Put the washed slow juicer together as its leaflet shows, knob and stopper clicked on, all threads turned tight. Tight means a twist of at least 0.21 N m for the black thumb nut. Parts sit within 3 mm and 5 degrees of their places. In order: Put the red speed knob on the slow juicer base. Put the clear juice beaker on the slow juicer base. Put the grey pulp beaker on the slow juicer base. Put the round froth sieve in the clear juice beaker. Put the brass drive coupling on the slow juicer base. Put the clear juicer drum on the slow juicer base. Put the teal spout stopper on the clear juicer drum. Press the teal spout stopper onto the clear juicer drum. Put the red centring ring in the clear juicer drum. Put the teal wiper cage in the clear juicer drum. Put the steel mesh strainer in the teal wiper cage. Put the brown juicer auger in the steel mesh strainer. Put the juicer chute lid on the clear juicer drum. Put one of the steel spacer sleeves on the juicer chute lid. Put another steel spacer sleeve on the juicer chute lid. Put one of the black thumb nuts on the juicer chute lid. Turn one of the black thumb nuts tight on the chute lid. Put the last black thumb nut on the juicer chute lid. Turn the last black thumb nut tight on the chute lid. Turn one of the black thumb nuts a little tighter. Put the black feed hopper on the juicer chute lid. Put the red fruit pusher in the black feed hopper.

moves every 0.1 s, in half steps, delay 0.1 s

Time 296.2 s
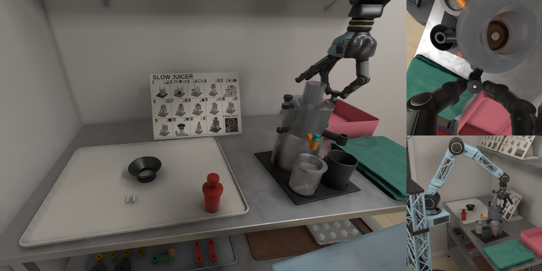C531 R616556417500600500434500575025t500476676i530625657m500524678r470624657e604421323

R500500500500574500500t500509496i500494505m500484494r500493506
R500500500500594500500t500513495i500491507m500479492r500492506
R500500500500596500500i500492506m500480493r500492506
R500498500500594500500i500492506m500480493r500492506
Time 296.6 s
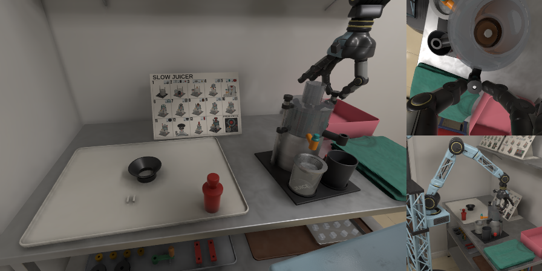C531 R616556417500600500461500592022t500477675i530619662m500522677r470619662e601421323

R500498500500594500500i500492505r500492505
R500498500500594500500i500492505r500492505
R500498500500596500500i500492505r500492505
R500498500500594500500i500492505r500492504
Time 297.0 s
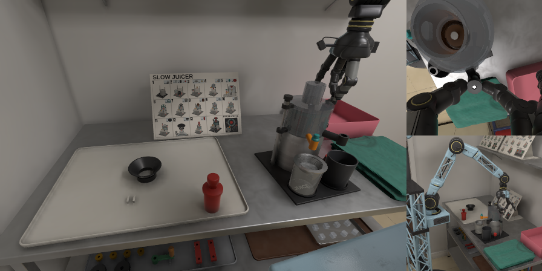C531 R616556417500600500527500596022t500476675i530609669m500522677r470609668e597421324

R498500501500594500500i500492505r500492504
R498500501500594500500i500492504r500493504
R499498502500596500500
R500500500500596500500i500496502m500482493r500495503
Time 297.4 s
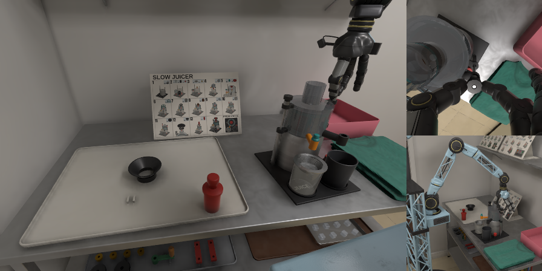C531 R616556417500600500581500559021t500477675i530600674m500521677r470600673e592421325

R500500500500594500500t500513496i500497501
R500500500500594500500
R500500500500594500500e482502503
R500500500500570500500
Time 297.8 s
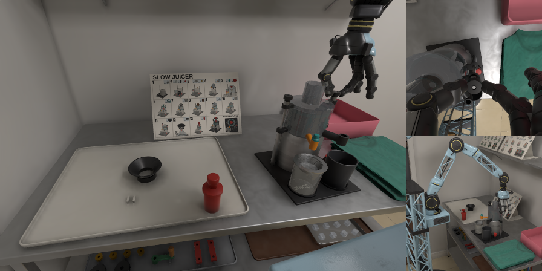C531 R616556418499600500600501497020t500477676i530595676m500521677r470595676e587422326

R500500500500534500500
R500500500
hold
hold
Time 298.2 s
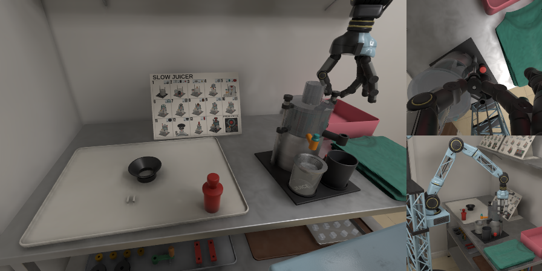C531 R616556417500600500594501467021t500477676i530595676m500521677r470595676e585422327

R500500500500532500500t500515494m500478491
R500500500500556500500t500521491i500501500m500470486
R500500500500546500500m500469485
R500500500500520500500t500522491
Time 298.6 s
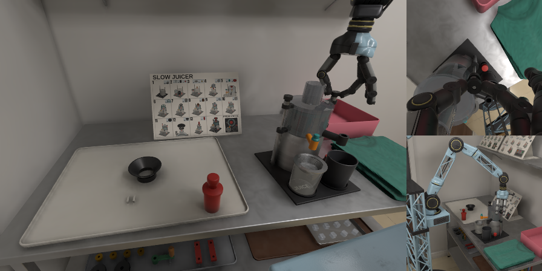C531 R616556417500600500585500447020t500477675i530595676m500521677r470595676e584422327

Ri500499500
hold
hold
R500498500500532500500
R500498500500562500500
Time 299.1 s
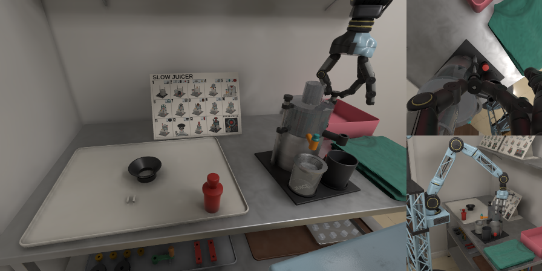C531 R616556417500600500583500444020t500477675i530595676m500521677r470595676e583422327

R500500500500578500500
R500500500500574500500
R502500499500548500500
R504498501500520500500
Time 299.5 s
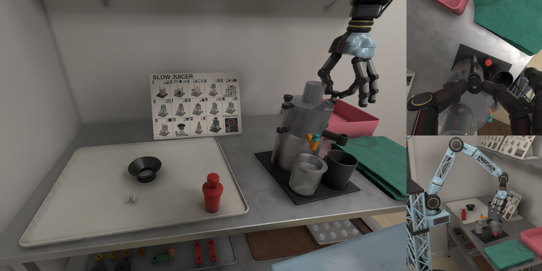C531 R615556417500600500551500414021t500477675i530595676m500521677r470595676e579423328

hold
R506498500500502500500
hold
hold
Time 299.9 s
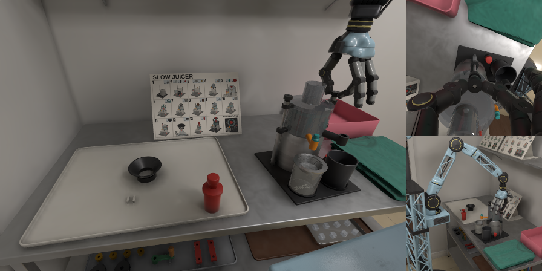C531 R615556417500600500543500410020t500478675i530595676m500521677r470595676e579423328

Rt500511496m500483494
Rt500501500m500499500
R506496500t500499500m500501500
R504496501
R502496501t500500499m500500499
R500496500t500500499m500501499
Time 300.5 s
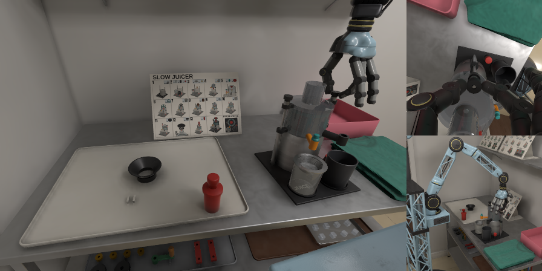C531 R616556417500600500542500409024t500475676i530595676m500523678r470595676e579423328

R500496500t500496500i500502499m500504500r500502499
Rt500494500i500514493m500506501r500515492
Ri500520489m500504501r500520489
Rt500497500r500520488
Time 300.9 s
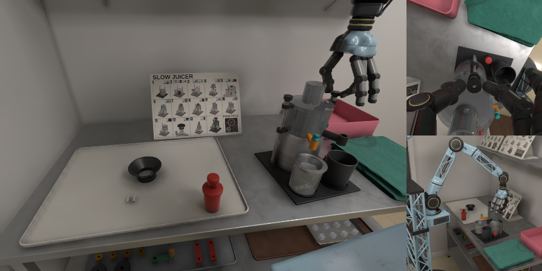C531 R616555417500600500542500409031t500472676i530598674m500526677r470599674e579423328

Rt500499500i500515489r500515489
R500490500i500511491r500509492
R500474500i500509493
R498456499500496500500i500505496r500505496
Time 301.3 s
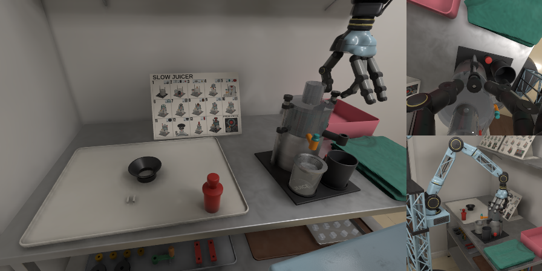C531 R616555418500600500543500410035t500469676i530619661m500528678r470620662e579422327

R491440496500486500500r500508493
R486440496500470500500t500499500m500502500
R482452495500452500500r500504497
R482470495498438501500
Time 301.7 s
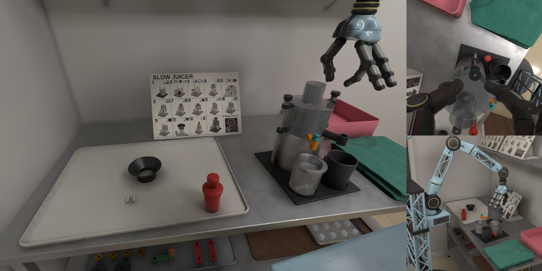C531 R614544417500600501551501414036t500469676i530624657m500528678r470624657e579419321

R482480497500432500500
R484486496500432500500
R484488494500434500500
R486488496500434500500
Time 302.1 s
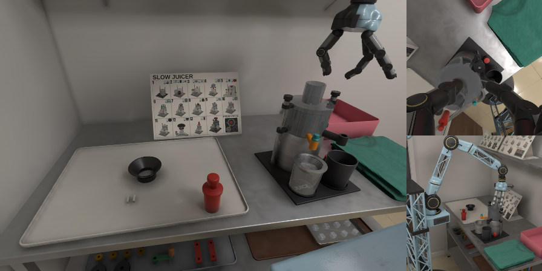C531 R610539416500600500584500446038t500469676i530624657m500530678r470625657e581417317

R484492496500432500500
R484492496500432500500
R484494494500434500500
R484494494500434500500
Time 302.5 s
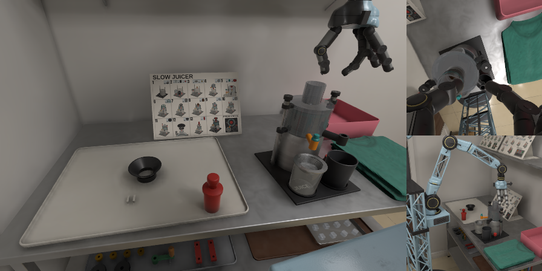C531 R607537415500600500600500491038t500469676i530624657m500530678r470625657e583416314

R484494494500434500500
R484494496500434500500
R482496497500432500500
R484496496500432500500
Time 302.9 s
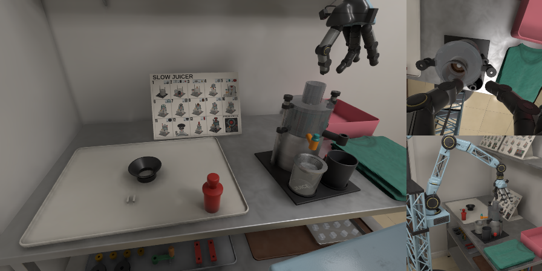C531 R604536414500600500593500537038t500469676i530624657m500530678r470625657e584415312

R482496495500434500500
R484498494500434500500
R482498495500434500500
R484498496500432500500
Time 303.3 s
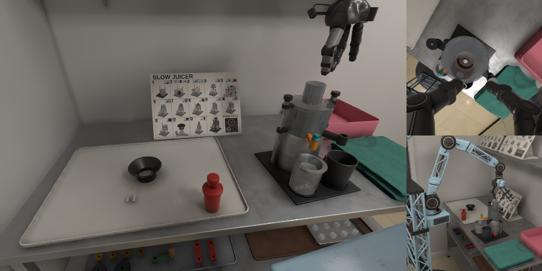C531 R600536413500600500565500576038t500469676i530624657m500530678r470625657e585415310

R484498496500432500500
R482500495500434500500
R482502495500434500500
R484502494500434500500
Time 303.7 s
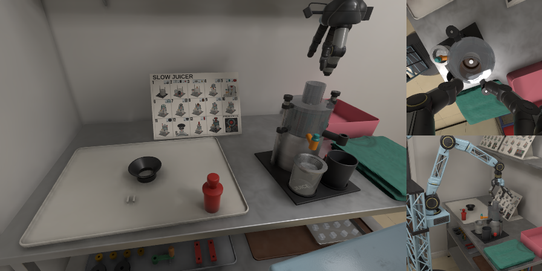C531 R597535412500600501522499597038t500469676i530624657m500530678r470625657e586414309

R484500496500432500500
R484500496500434500500
R482500495500434500500
R484500494499434498500
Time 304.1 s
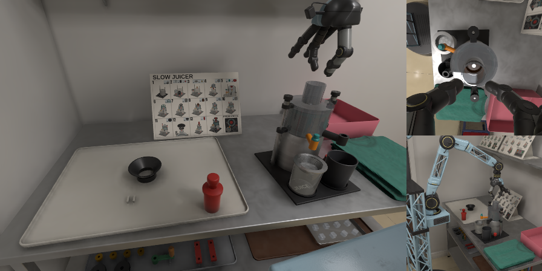C531 R594536411500600501475499597038t500469676i530624657m500530678r470625657e587414308

R482498495500432500500
R482500497498432501500
R484500496498434501500
R484502496500434500500
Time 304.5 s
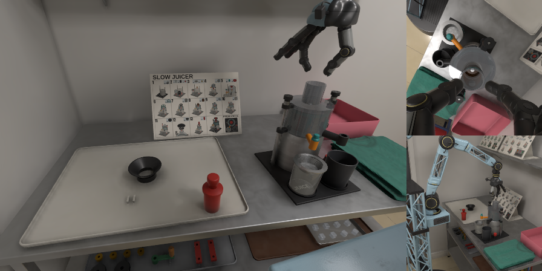C531 R590536410500600500433500574038t500469676i530624657m500530678r470625657e587414307

R482502495500434500500
R484502494500432500500
R484502496500432500500
R482502495500434500500
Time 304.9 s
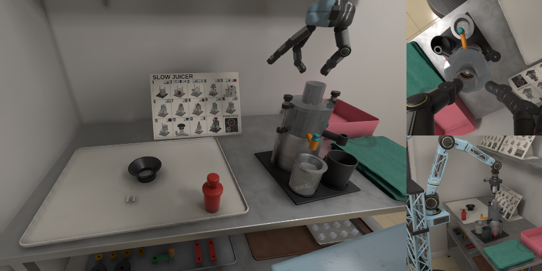C531 R587536409500600500406500535038t500469676i530624657m500530678r470625657e588414307

R482502495500434500500
R482502495500434500500
R484504496500432500500
R484504496500432500500
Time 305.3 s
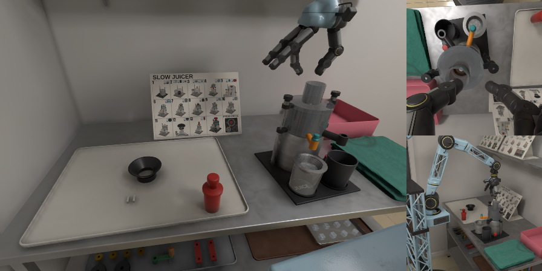C531 R583536409500600500401500488038t500469676i530624657m500530678r470625657e588413306

R484504496500434500500
R484504496500434500500
R484504494500434500500
R482506495500432500500
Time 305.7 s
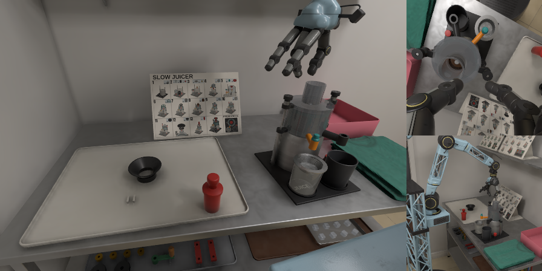C531 R580537408500600500417500444038t500469676i530624657m500530678r470625657e589413306

R482508495500432500500
R480512495500434500500
R480514495500434500500e512502507
R478522494500438500500
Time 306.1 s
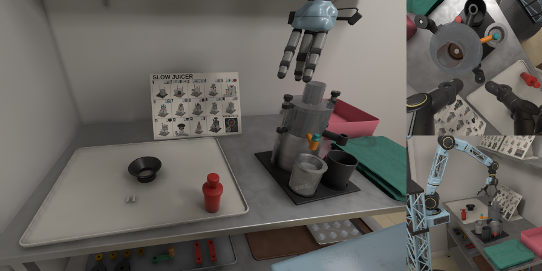C531 R576539407500600500453500412038t500469676i530624657m500530678r470625657e589414306

R476534494500446500500
R478540494500462500500
R486538496
R495524497
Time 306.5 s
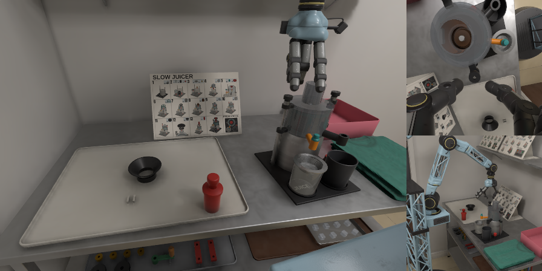C531 R572545405501600500489500401038t500469676i530624657m500530678r470625657e591415309

R500510500
hold
R500500500
hold
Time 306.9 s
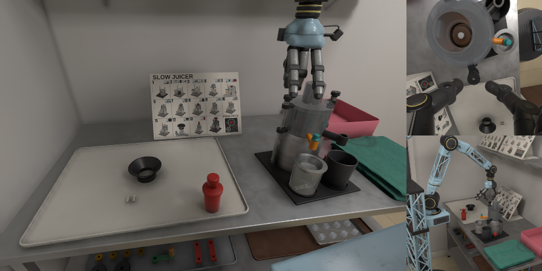C531 R571548405500600500490500400038t500469676i530624657m500530678r470625657e591415311

R500502500
R500510500
R502520501
R502530501
R500534500
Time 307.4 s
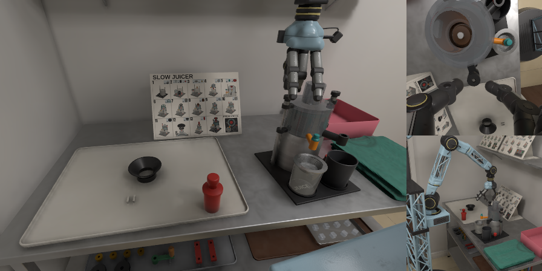C531 R571550405500600500490500400038t500469676i530624657m500530678r470625657e591416312

R500528500
R500518500
R500510500
R500504500
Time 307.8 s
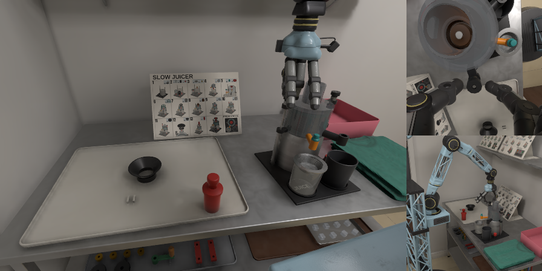C531 R571556405500600500490500400038t500469676i530624657m500530678r470625657e592417315

hold
Rt500502500m500499500
Rt500505500m500495500
Rt500508500m500492500
Rt500505500m500490500
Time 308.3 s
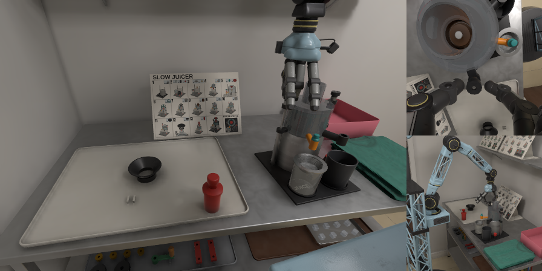C531 R571556405500600500490500400033t500471676i530624657m500527678r470625657e592417316

Rt500505500m500495500
Rt500501500m500499500
Rt500505498i500498502m500493497r500498502
Rt500510496i500493506m500485494r500493506
Rt500514495m500479492r500493506
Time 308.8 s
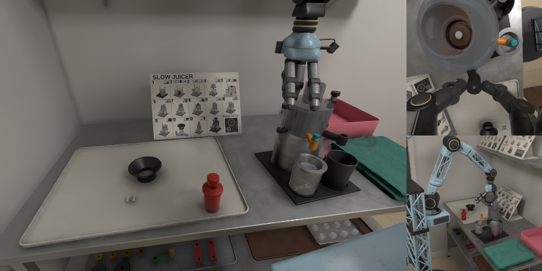C531 R571556405500600500490500400023t500475676i530624658m500522678r470624658e592417316

Ri500492506r500492506
Ri500492506r500492506
Ri500492506r500492506
Ri500492505r500492505
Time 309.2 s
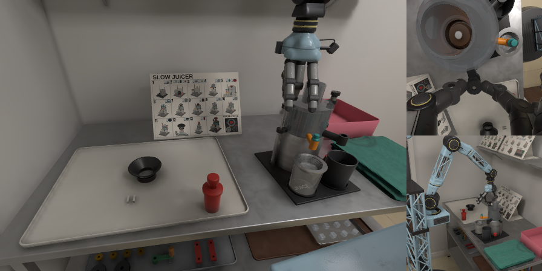C531 R571557405500600500490500401021t500476675i530614666m500521677r470614665e592417316

Ri500492505r500492505
R500498500500518500500i500492505r500492505
R500498500500554500500i500492505r500492505
R500498500500582500500i500493504r500492504
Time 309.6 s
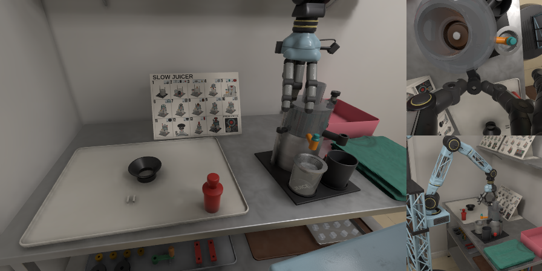C531 R571557405500600500481500402021t500477675i530604672m500521677r470604672e592417316

R500498500501592502500
R500498500501592502500
R500498500500594500500r500496501
R500500500500594500500
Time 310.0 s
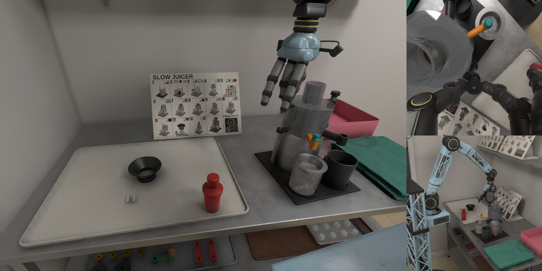C531 R571556405499600500427500432020t500477675i530599675m500520677r470597675e589417315

R500498500500594500500
R500498500500594500500
R501500498500594500500
R501500498501594502500
